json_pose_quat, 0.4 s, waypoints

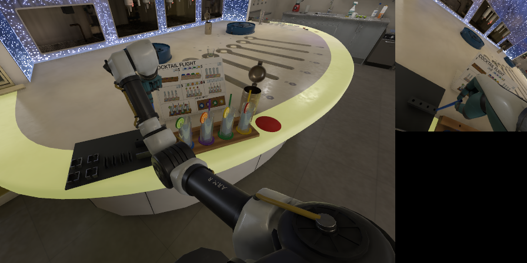R 648 -241 245, 0 -3 -100, 93 -36 1, 0, tips 15 37 124, 16 55 125, 7 44 63, -10 41 56, -22 42 52. Base. Head -35 41. Camera 66 -52 595, 60 -43 -67, -58 -81 0
{"arm": {"position": [0.648, -0.241, 0.245], "rotation": [0.010, 0.824, 0.567, -0.009], "gripper": 0.000, "thumb": [0.015, 0.037, 0.124], "index": [0.016, 0.055, 0.125], "middle": [0.007, 0.044, 0.063], "ring": [-0.010, 0.041, 0.056], "little": [-0.022, 0.042, 0.052]}, "base": [0.000, 0.000, 0.000], "head": [-0.619, 0.722]}

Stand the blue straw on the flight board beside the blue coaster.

{"arm": {"position": [0.636, -0.272, 0.257], "rotation": [0.082, 0.875, 0.474, -0.055], "thumb": [0.016, 0.045, 0.122], "index": [0.017, 0.048, 0.123], "middle": [0.007, 0.045, 0.062], "ring": [-0.010, 0.043, 0.055], "little": [-0.021, 0.041, 0.052]}, "base": [0.000, -0.001, 0.000], "head": [-0.617, 0.722]}
